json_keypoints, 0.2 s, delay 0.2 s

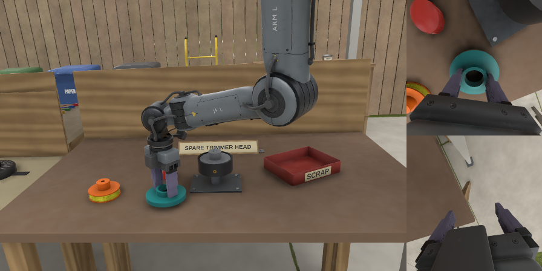R 315 -233 130, 0 0 -100, 0 -100 0, 94. L 199 541 35, 0 0 -100, -53 -85 0, 53. Base. Camera -546 221 467, 91 25 -33, 24 -97 -5
{"right": {"points": [315.3, -232.9, 249.6, 315.4, -176.0, 129.6, 315.4, -290.0, 129.6]}, "left": {"points": [199.1, 541.0, 154.9, 180.1, 510.3, 34.9, 218.4, 572.0, 35.0]}, "base": [0.0, 0.0, 0.000]}

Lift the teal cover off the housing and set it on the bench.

{"right": {"points": [315.3, -232.7, 249.5, 315.4, -175.7, 129.5, 315.4, -289.7, 129.5]}, "left": {"points": [200.2, 541.5, 146.3, 183.7, 515.1, 26.2, 216.9, 568.7, 26.4]}, "base": [0.1, 0.0, 0.000]}
